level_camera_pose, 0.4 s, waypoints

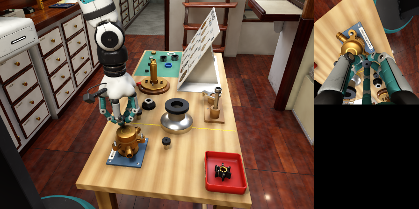R -117 427 569, 0 100 -1, 1 1 100, 21, tips 0 -18 147, 18 -7 147, 11 15 146, -11 16 147, -18 -6 147. Base. Camera 529, -1 56 83, 100 2 0
R471607392500600499501501600021t500500500i500500500m500500500r500500500l500500500 B500500500

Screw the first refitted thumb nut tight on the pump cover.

R471607392500600500577500564007t500510495i487506493m492490494r507489493l513504493
